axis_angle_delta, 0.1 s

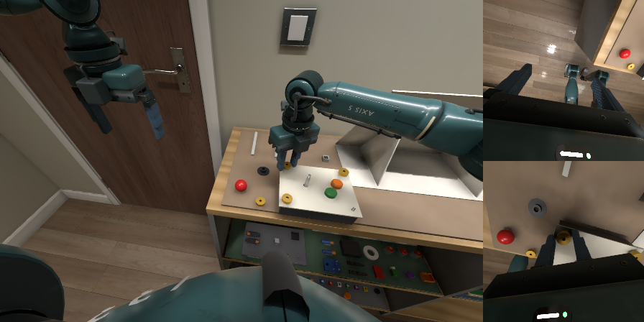R 495 -52 72, -1 0 -100, 50 -87 0, 32. L 394 289 217, 0 0 -100, 0 -100 0, 110. Base. Camera 110 13 438, 71 12 -69, 16 -99 0

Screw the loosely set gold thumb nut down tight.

right position: 0.0 0.0 0.0; gripper: 1.5
